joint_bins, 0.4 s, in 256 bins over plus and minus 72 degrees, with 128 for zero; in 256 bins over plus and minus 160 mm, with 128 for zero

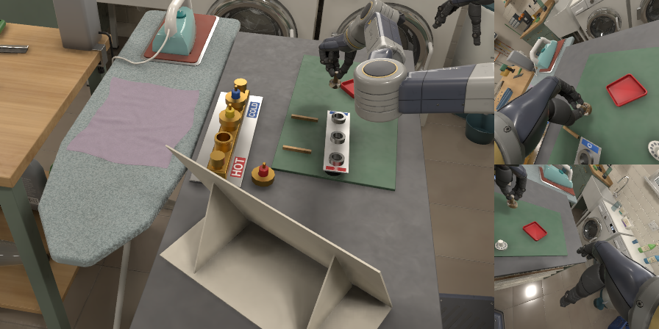R joints 47 69 -71 118 45 -97 55, 467 -160 200, 0 0 -100, 100 0 0, 96, tips 15 -12 123, 21 106 124, 4 106 125, -13 107 122, -28 104 102. L joints 31 79 -91 78 53 -60 48, 622 110 110, 0 0 -100, -99 14 0, 3, tips 15 -38 124, 23 -56 125, 6 -54 124, -10 -43 56, -22 -42 51. Torso joints 658. Base. Camera -121 1122 893, 54 -51 -67, -67 -74 3

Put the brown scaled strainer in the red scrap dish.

128 128 128 128 128 128 128 255 128 128 128 128 128 128 128 128 128 128 128 128 128 128 128 108 125 128 117 130 136 119 0 128 129 128 128 128 128 128 128 128 128 128 128 128 128 128 129 128 128 128
